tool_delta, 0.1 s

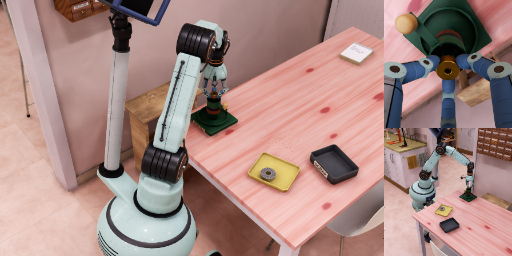R 95 1171 1501, 0 100 0, -83 0 55, 23, tips 0 -20 146, 18 9 146, -16 10 146. Base. Camera 2056, 0 67 74, 100 0 0

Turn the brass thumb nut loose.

R501499499500500445485t500514493i484487490m514491492 B500500500
